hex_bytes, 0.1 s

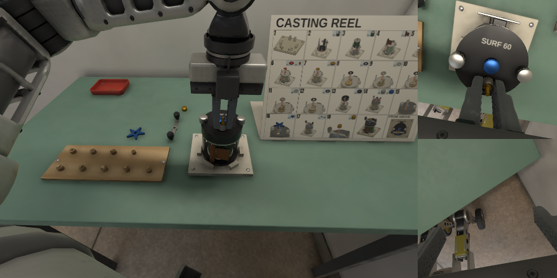R 465 128 121, 0 100 0, 93 0 -37, 110. L 28 222 269, 0 100 0, 100 0 -4, 13. Base. Head 22 45. Camera 1203, 0 71 70, 100 0 0

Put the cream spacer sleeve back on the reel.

800800800800800800000800800800800800800FF7800800800800800
